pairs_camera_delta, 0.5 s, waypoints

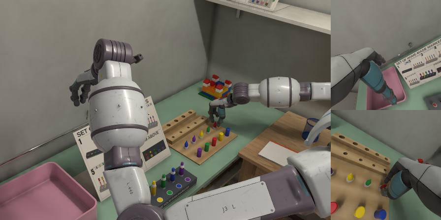R 266 61 1782, -4 84 54, -57 -46 68, 8, tips 22 38 153, 24 79 155, 9 54 93. L -224 -7 1074, -5 84 54, 77 38 -52, 119, tips 22 14 152, 30 -130 154, 6 -130 154. Base. Camera 1050, 6 -84 -54

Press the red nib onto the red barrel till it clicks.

R: position x=+0 y=+3 z=+2 rotation rx=+0.1 ry=+0.0 rz=+0.0 grip=-8 thumb thumb_x=-1 thumb_y=+5 thumb_z=+0 index index_x=+0 index_y=-7 index_z=+0 middle middle_x=+0 middle_y=+0 middle_z=+0 | L: position x=+0 y=+0 z=+0 | base forward=+0 left=+0 turn_left=+0.0
